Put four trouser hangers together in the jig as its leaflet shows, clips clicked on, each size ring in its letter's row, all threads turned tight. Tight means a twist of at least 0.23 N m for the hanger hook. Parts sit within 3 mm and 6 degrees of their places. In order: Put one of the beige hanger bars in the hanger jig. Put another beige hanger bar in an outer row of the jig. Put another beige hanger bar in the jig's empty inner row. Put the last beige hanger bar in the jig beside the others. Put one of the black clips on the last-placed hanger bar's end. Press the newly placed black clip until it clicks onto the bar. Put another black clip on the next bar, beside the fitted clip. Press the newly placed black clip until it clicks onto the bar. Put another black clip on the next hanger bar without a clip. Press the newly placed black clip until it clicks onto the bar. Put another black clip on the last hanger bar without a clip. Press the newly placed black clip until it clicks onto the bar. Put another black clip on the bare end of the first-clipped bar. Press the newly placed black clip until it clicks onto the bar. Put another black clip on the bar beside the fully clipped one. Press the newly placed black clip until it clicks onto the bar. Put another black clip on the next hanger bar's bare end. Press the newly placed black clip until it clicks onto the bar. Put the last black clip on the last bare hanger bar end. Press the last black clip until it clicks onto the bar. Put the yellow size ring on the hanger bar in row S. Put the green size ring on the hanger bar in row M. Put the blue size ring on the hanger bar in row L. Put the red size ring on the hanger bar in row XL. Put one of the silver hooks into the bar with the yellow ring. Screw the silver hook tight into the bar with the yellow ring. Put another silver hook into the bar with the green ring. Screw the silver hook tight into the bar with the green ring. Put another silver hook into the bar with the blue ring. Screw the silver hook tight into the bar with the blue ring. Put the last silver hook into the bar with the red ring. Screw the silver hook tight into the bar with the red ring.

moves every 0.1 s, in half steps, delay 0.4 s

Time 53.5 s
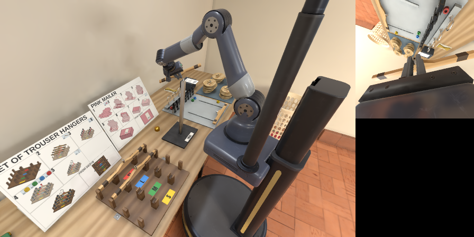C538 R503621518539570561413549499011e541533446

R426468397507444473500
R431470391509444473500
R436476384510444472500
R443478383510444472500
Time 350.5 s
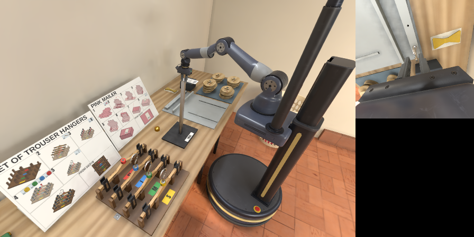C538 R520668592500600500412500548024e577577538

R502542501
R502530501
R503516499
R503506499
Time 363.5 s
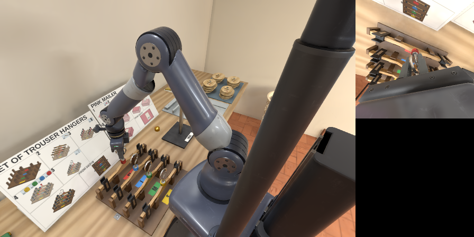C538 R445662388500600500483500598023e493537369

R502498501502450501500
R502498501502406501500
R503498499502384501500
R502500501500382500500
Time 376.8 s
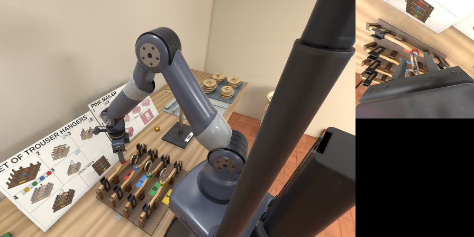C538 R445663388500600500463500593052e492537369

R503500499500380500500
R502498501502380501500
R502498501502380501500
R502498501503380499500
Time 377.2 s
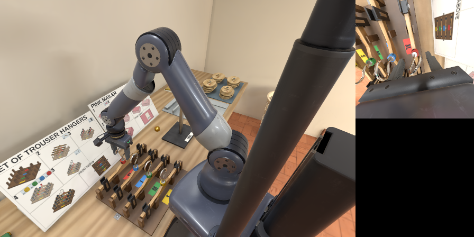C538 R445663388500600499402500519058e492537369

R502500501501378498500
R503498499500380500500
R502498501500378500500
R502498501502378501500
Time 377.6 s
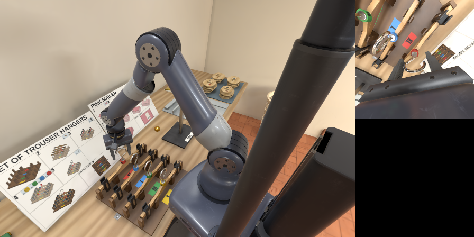C538 R445663388500600500424500435058e492537369

R502500501502382501500
R503500499502380501500
R503498499501378498500
R502498501501378498500
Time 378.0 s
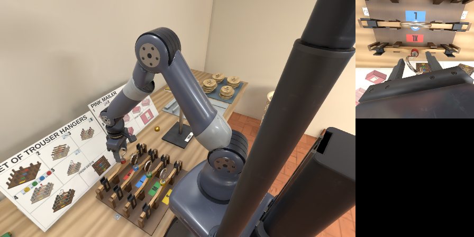C538 R444663388500600500503500400058e492537369

R502498501502382501500
R502500501502380501500
R502498501500378500500
R502498501500380500500
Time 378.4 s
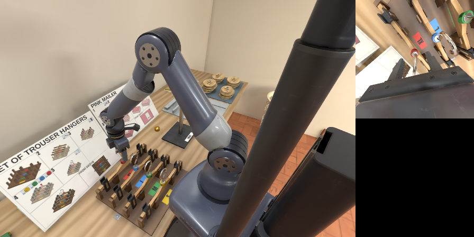C538 R445663388501600500581500441058e492537369

R502498501502380501500
R503500499502384501478
R503500499500420500500
R502498501500468500500
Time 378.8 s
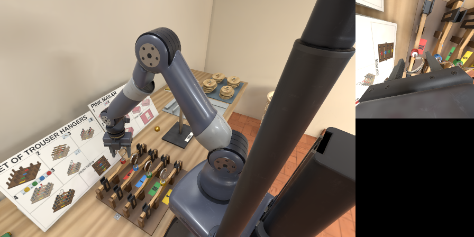C538 R445663388500600500597500526058e492537369

R502498501
hold
hold
hold
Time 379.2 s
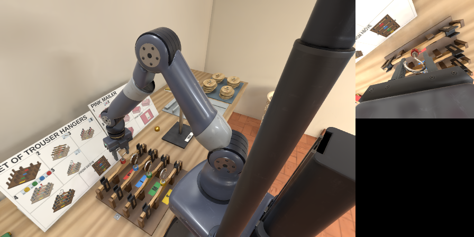C538 R445663388500600500566500575038e492537369

hold
R502500501500550500463
R502500501500600500500
R504500502497616501500
R502498501497616501500
R503498499500620500500
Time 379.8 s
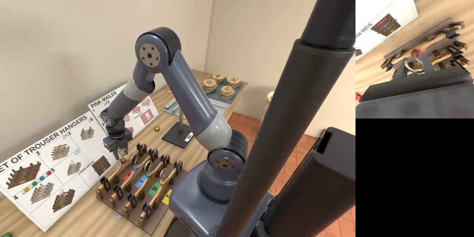C538 R444663388500600500570500572037e492537369

R501500498500622500500
R500500500499618502500
R500500500499618502500
R498500499499620502500
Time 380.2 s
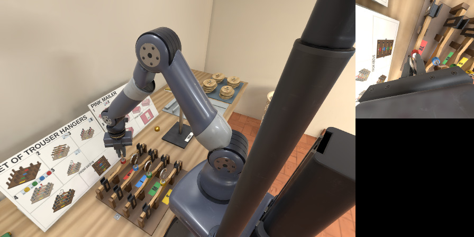C538 R445663388500600500600500493006e492537369

R498500499499620502500
R498500499499620502500
R499500502499618502500
R499500502499620502500
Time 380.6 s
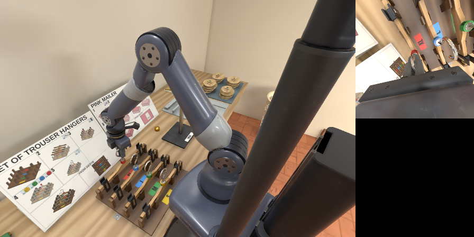C538 R445663388501600500558500419005e492537369

R499498502501618503500
R499498502501618503500
R499498502501620503500
R499498502501620503500
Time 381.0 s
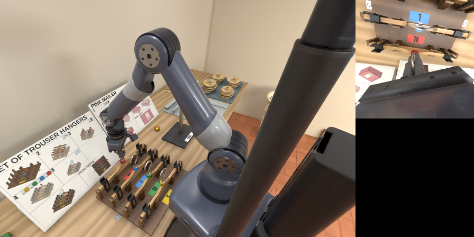C538 R445664388502600500473500404005e492538369

R499498502501616503500
R501498503498602504500
R501500503498588504500
R501500503499568502500
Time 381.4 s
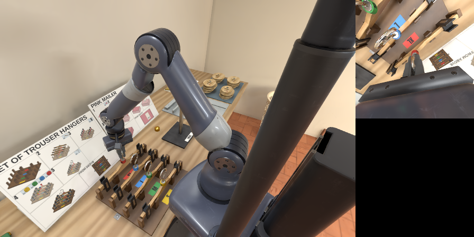C538 R445664388502600500408501461005e491538369

R502500501499552502500
R502500501499538502500
R502500501499526502500
R502500501500514500500
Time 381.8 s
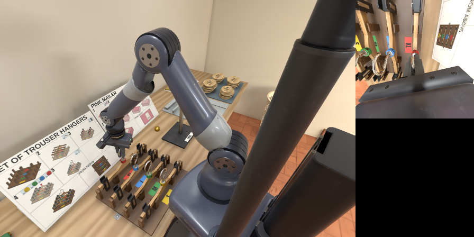C538 R445663388501600499403501524005e492537369

R502500501500506500500
hold
hold
R502500501500502500518
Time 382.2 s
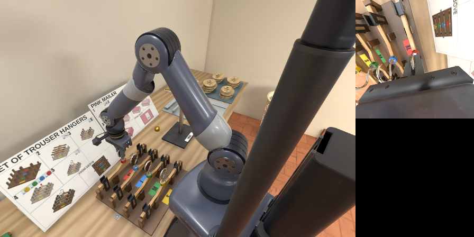C538 R445663388500600500414500552006e492537369

hold
hold
hold
hold
hold
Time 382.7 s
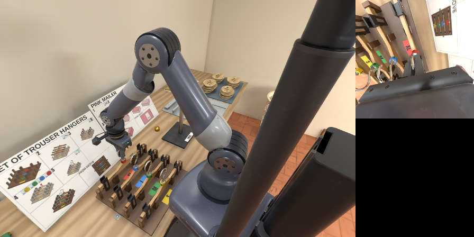C538 R445664388501600500415501552013e492538369

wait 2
R502486501
R502468501
R502442501499500502500
R504420500499500502510
R504410500
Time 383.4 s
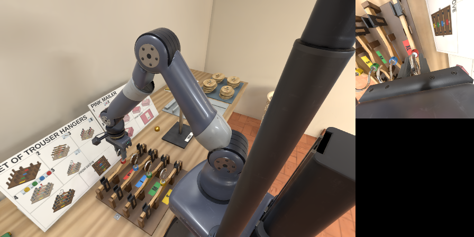C538 R445663388501600500415501553024e492537369

R502414501500500500520
R502428501
R502440501500500500519
R502446501
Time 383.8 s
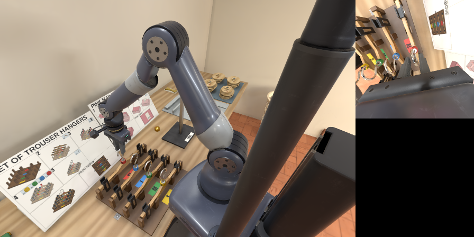C538 R445650388499600499415500553031e501530366

R502450501501500498514
R500456500
R500466500
R502482501
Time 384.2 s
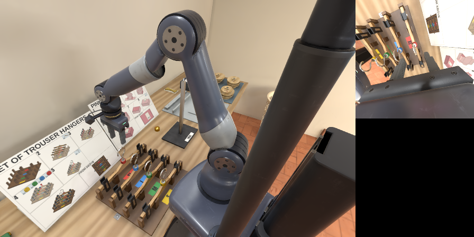C538 R445635388499600500415500553060e509525363

hold
hold
hold
R503498499
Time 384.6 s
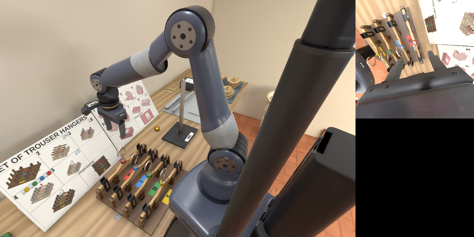C538 R444626388500600500415500553070e512524362

hold
hold
hold
hold
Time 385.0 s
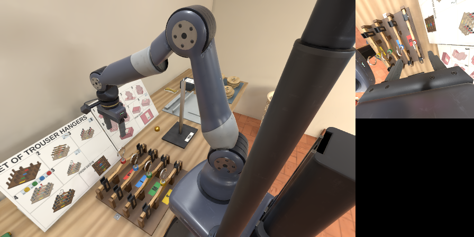C538 R445626388500600500415500553070e512524361

hold
hold
hold
hold
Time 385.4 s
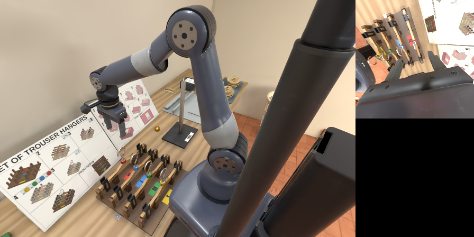C538 R445626388500600500415500553070e512524361

done
